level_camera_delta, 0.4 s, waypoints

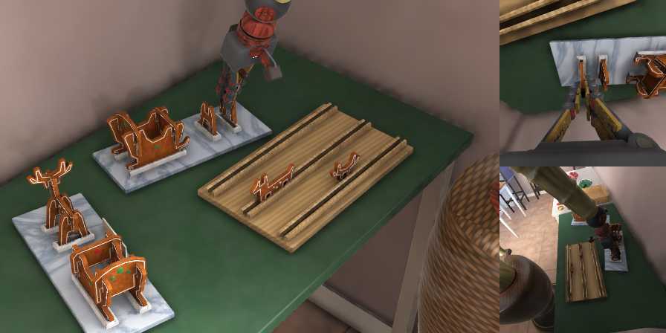R -5 909 1359, -23 93 30, -80 0 -60, 6. Camera 997, 2 63 78, 100 -4 0

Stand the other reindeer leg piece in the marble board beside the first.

R500502501499500501501
